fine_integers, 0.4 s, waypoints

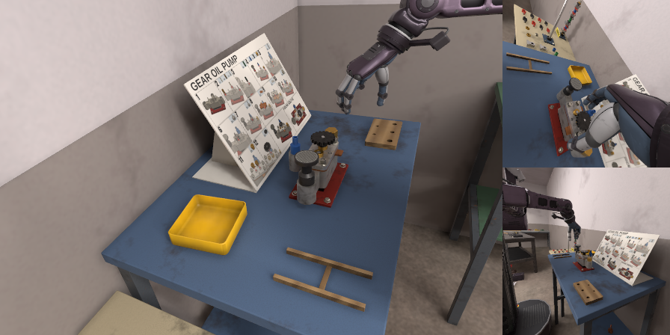R 381 -358 211, 3 -2 -100, 78 63 1, 62, tips 12 2 105, 20 76 106, 5 77 105, -8 34 55, -18 32 50. Base. Camera 281 299 518, 41 -71 -57, -89 -44 -10
38094,-35755,21143,13424,27986,-108,6241,1235,160,10484,1966,7643,10550,538,7679,10531,-823,3355,5540,-1777,3232,5028,0,0,0

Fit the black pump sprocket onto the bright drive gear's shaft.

37322,-35726,21100,13415,28100,-104,6260,1226,185,10486,1968,7638,10553,547,7750,10521,-827,3328,5479,-1757,3235,5039,-6,-10,0
